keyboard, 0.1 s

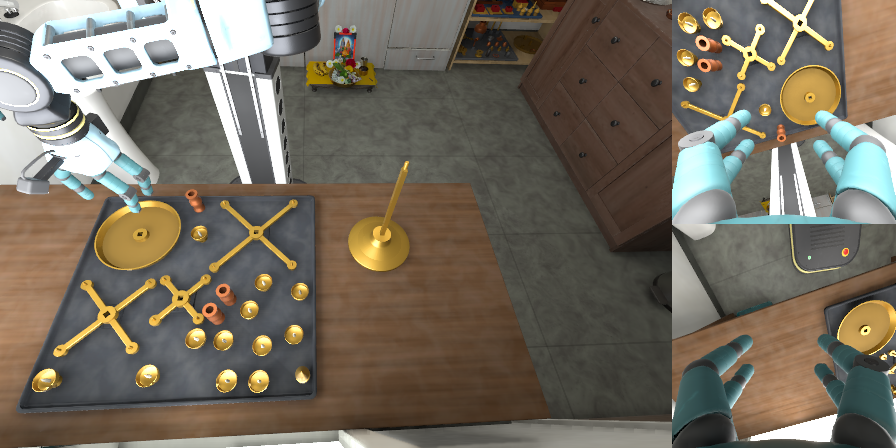R -697 438 498, 5 100 -1, 96 -6 -26, 67, tips 19 -40 131, 19 43 132, -19 43 132, -19 -43 132. L -350 429 319, -7 100 2, -97 -7 24, 67, tips 19 40 131, 19 -42 131, -19 -42 131, -19 43 131. Base. Camera 686, 4 85 52, 100 -5 0

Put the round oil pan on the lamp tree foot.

R> d11 f15 s7 e2 l1 x20 thumb 0 4 0 index 0 -3 0 middle 0 -3 0 ring 0 3 0 L> a2 f27 w2 i1 e2 j1 x20 thumb 0 -4 0 index 0 3 0 middle 0 3 0 ring 0 -3 0
